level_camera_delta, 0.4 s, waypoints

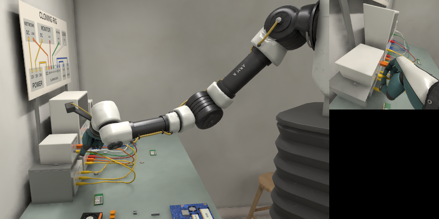R -281 332 840, -45 89 3, -10 -8 99, 0, tips 18 35 106, 19 55 108, 6 45 63, -10 42 56, -21 41 52. Base. Camera 470, 0 21 98, 100 0 0

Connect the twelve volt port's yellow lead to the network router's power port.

R497499500500500506499t502509496i501492495m500500499r499501500l500500499 B500500500
